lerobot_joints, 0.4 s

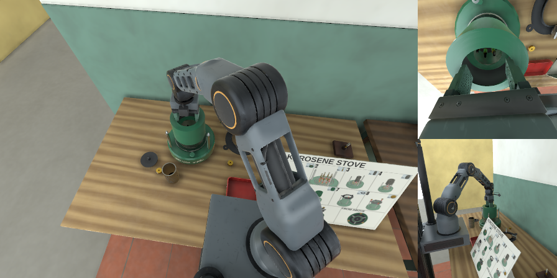R joints -40 41 85 0 54 35, 461 337 226, 0 -1 -100, 10 -100 1, 67. Torso joints 587. Base. Head 9 58. Camera 8 178 820, 52 8 -85, 16 -99 0
{"j1.pos": -40.1, "j2.pos": 41.0, "j3.pos": 85.4, "j4.pos": -0.3, "j5.pos": 54.0, "j6.pos": 34.7, "grip.pos": 71, "t1.pos": 587.4, "forward.pos": 0.0, "left.pos": 0.0, "turn_left.pos": 0.0, "pan.pos": 9.2, "tilt.pos": 58.4}

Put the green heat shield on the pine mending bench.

{"j1.pos": -40.1, "j2.pos": 34.7, "j3.pos": 81.5, "j4.pos": -0.2, "j5.pos": 64.2, "j6.pos": 34.7, "grip.pos": 76, "t1.pos": 587.4, "forward.pos": 0.0, "left.pos": 0.0, "turn_left.pos": 0.0, "pan.pos": 9.2, "tilt.pos": 58.4}
